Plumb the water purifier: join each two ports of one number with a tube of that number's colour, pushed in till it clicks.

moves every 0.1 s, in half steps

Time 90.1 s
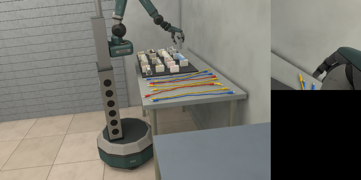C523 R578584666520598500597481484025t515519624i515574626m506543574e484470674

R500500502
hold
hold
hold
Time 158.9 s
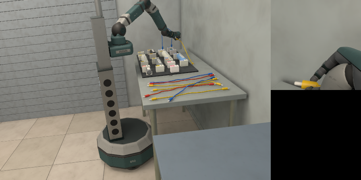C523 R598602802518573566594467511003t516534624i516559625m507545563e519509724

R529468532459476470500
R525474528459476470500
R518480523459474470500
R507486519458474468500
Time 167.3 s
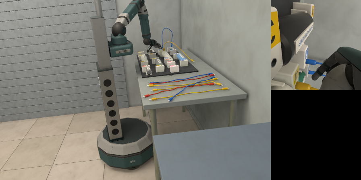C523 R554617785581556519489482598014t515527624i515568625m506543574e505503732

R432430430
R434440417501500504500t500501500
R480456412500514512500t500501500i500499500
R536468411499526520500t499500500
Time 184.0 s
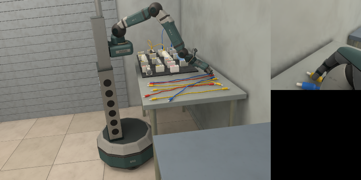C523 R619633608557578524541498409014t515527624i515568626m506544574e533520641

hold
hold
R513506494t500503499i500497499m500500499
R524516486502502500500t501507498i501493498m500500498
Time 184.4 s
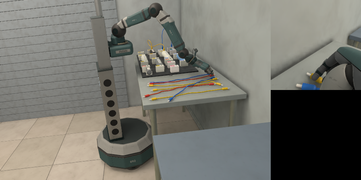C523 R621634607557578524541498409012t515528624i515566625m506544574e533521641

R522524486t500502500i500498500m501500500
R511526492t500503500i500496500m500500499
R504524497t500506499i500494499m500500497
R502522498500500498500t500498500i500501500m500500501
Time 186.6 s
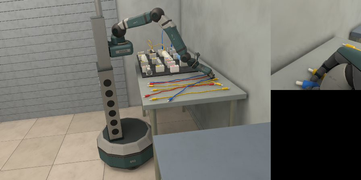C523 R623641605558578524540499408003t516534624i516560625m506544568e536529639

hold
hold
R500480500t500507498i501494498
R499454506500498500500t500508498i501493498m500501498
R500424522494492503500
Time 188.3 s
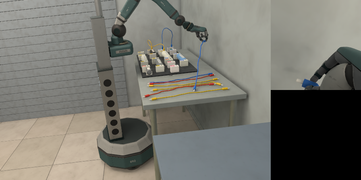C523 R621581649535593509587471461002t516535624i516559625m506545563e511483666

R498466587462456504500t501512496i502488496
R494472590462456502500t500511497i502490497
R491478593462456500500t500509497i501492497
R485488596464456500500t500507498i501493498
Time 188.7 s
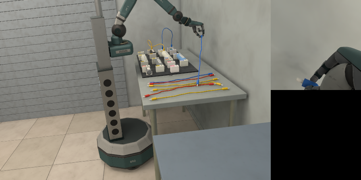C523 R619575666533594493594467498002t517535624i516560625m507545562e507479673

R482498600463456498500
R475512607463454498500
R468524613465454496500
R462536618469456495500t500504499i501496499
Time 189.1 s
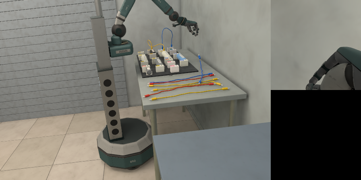C523 R614577686539590479588470536000t517541622i517554623m507545562e504478679

R459548620471456495500t499498502i500502502m500499512
R457554620471456495500i499502502
R454556619472456492500t499500502i500500502
R452556617474456490500t499503501i500497501
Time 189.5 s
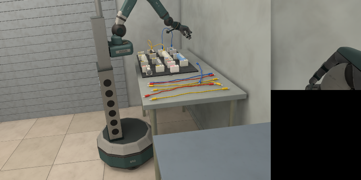C523 R606587710551583475571477567000t516539624i516556626m507544573e507480687

R461546597478464491500t499504500i500495500
R478524554489480496500t500508497i501491497
Rt502515494i503484494m500500497
Rt501512495i502487495
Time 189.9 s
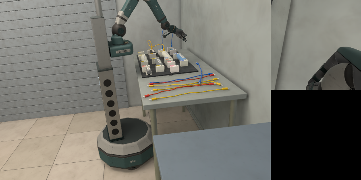C523 R602593722558578476558482580000t515542624i517552626m507544573e509482693

R500500500500500500500t501505498i501495498m500500497
Rt500501499i500498499m500500499
Rt500493500i499507500m500500501
Rt500486500i498516501m500500503
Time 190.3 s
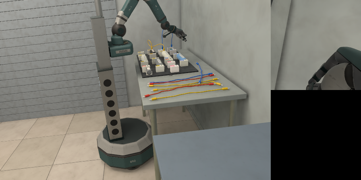C523 R602593722558578476558482580000t515540624i516554625m507544571e509482693

Rt500485500i499515500m500500503
hold
hold
Rt500499500
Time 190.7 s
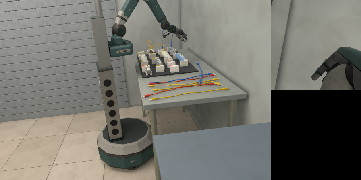C523 R602593722558578476558482580015t515526624i516568626m507544574e509482693

hold
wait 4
R496490501
R492474501
R490448504500498500500
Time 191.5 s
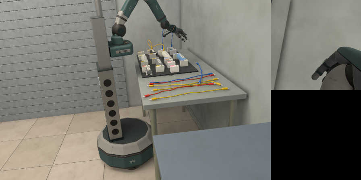C523 R601590722558578476557482580015t515526624i515568626m507544574e507481692

R490424504
R494418503
R496428501
R500456500
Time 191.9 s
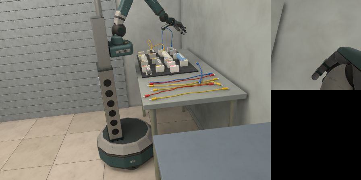C523 R599575723558578476557482580015t515526624i516568626m507544574e496475689

R500482500
hold
hold
R515498477507512507500
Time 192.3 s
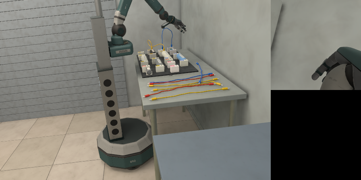C523 R599573723558578476557482580015t515526624i516568626m507544574e495474688

R529496457515524516500t501505499i500495499m500500499
R542496436522534525500t500502500i499498500m500499500
R547498428525540528500t501506499i501495499m500500499
R548500421527544528500t500500501i500501501m500500501
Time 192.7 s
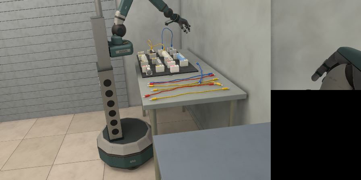C523 R606573712540589477575482563010t515529624i515565625m507543573e498475686

R550508419526546526500t501504499i501495499m499500500
R549526417526546524500t500497501i499502501m500500501
R548548419526544522500t500498500
R539572431521538519500t499497501
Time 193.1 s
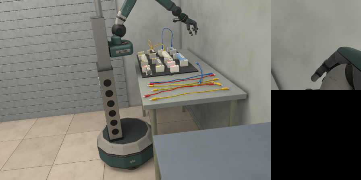C523 R615578696517598486594488533011t515529624i515566626m507544574e508480682

R532588444517532516500
R524596458512524510500
R517596469509516507500
R511596478505512503500
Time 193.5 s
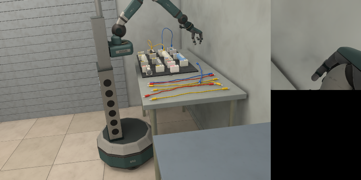C523 R620597688506600494599495514012t515528624i515567626m507544574e521490680

R507594483505508503500
R507594483505508503500
R507592483505508503500
R508586485504508501500
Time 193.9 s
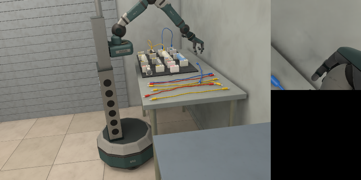C523 R621617685503600496600497508012t515528624i515567626m507544574e531501679

R506574489504506501500
R505546493502504502500
hold
R500500498
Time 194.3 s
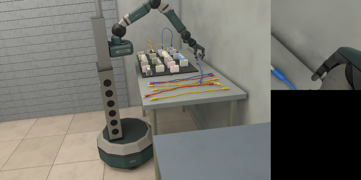C523 R623627683501600498600499505012t515528624i515567626m507544574e536508678

hold
R500504500
R501522504
R501542508500498500500
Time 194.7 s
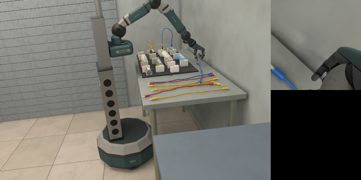C523 R622629683502600498600498505012t515528624i515567626m507544574e536509678

R502554510
R502554510
R501546508
R501536504
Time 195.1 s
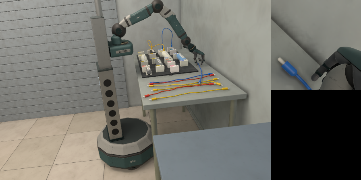C523 R623639685501600498600499506012t515528624i515567626m507544574e540517679

R500520502
R498510500
Rt501506500i501493500
hold
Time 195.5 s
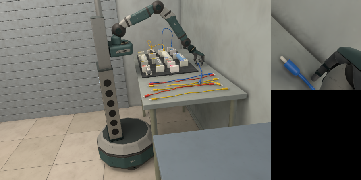C523 R623640685502600498600498506012t515527625i515566626m507544574e541518679

Rt501507500i501491499
Rt500506500i501490499
Rt500505500i501491499
Rt500505500i501493500
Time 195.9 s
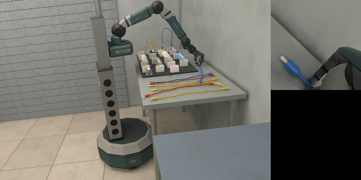C523 R623640685502600498600498506000t515534625i516555626m507544574e541518679

Rt500506499i501494499
Rt501507499i501494499
Rt501508499i501494498
hold
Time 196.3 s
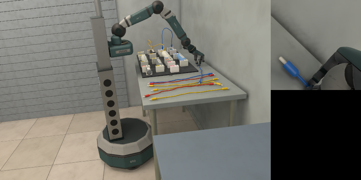C523 R623640685502600498600498506000t515535626i517552626m507544574e541518679

Rt501510497i501493498
Rt502524491i503480491m500500497
Rt504535484i506469483
Rt505539482i507465480m500500497
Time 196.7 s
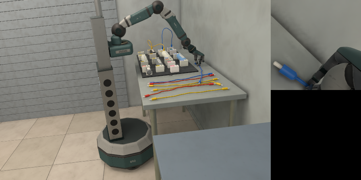C523 R623640685502600498600499506000t515536625i517552626m507544572e541518679

Rt504538482m500500497
Rm500500497
Rm500500497
Rm500500497
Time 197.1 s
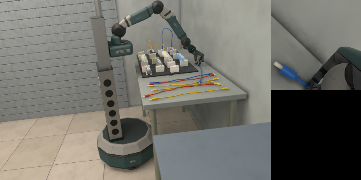C523 R623640685501600498600499506000t515536626i517552626m507544568e541518679

Rm500500497
Rm500500497
Rm500500497
Rm500501498
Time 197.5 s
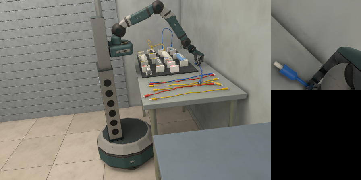C523 R623640685501600498600499506000t515536626i517552626m507544565e541518679

Rm500501498
hold
hold
R502476498498498498500
R502436498
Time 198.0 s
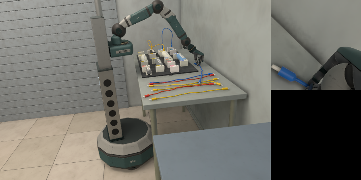C523 R623637685502600498600498506000t515536625i517552626m507545563e540517679

R502394500498498498500
R498374500
R498368500498498500500
R500368498498498500500
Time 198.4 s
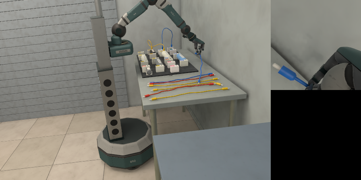C523 R623612685502600497600498508000t515536626i517552626m507545563e531501679

R499368494498498500500
R497374482496498501500
R492398449494502501500
R486428413492506501500
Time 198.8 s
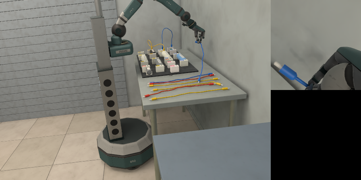C523 R622589678503600494600498507000t515536626i517552626m507545563e520489677

R482462385490508502500
R480486376490508502500
R479500370488510502500
R479504370488510502500
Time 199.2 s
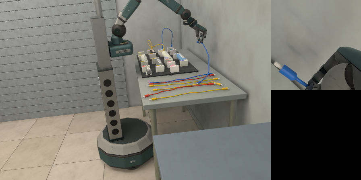C523 R618586653501599487600499501000t515536626i517552626m507545563e515486669

R481520380490508502500
R483540395492508503500
R488562427494506503500
R493574455496502501500
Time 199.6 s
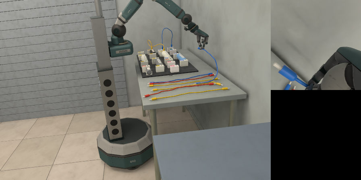C523 R615595635498598482600501497000t515536626i517552626m507545563e518489661

R495578479
R498574490
R500572498
R500572500
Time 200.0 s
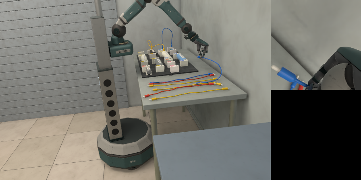C523 R614610633499598481600501497000t515536626i517552626m507545563e524496659

R500570500
R500570500
R500570500
R498570500
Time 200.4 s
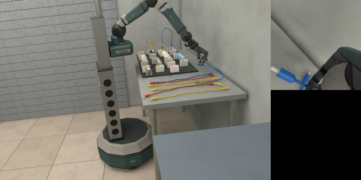C523 R614625633499598481600501497000t515536626i517552626m507545563e530504657

R500568500
R500562500i507466481
R500538500t503523490i504480490m500500503
Rt501495499i500508500m500499506
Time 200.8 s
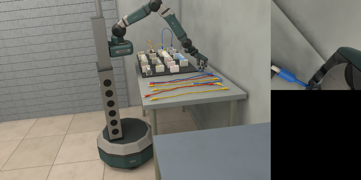C523 R614635633499598481600501497000t515536625i516553626m507545564e535512655

Rt500474500i498531501m499499510
Rt501470499i499533499m500499508
R500500500500500500500t500478499m500500505
Rt500492499i500508499m500500502
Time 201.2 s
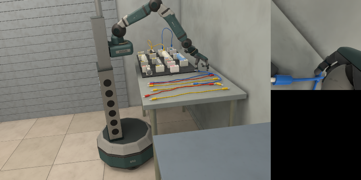C523 R614635633499598481600501497040t515509624i515585625m506543574e535512655

Ri500501500
hold
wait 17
R501474506
R502442510500498500500
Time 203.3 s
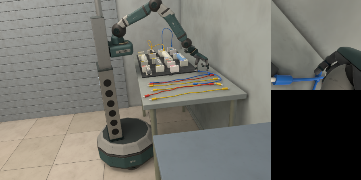C523 R614634634499598481600501497040t515509624i515585625m506543574e534511656

R500408510
R499392508
R502382510500498500500
R503382520500496500500
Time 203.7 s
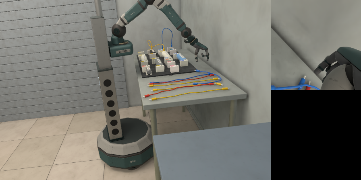C523 R615613636500598481600500498040t515509624i515585625m506543574e526498659

R506390538500494502500
R509398557500490502500
R513404571500488500500
R514410577500486500500
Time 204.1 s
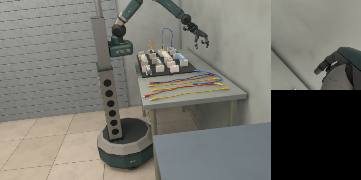C523 R616591646501598481600500505040t515509624i515585625m506543574e517487665

R513424569500488500500
R511442555500490500500
R507466533
hold
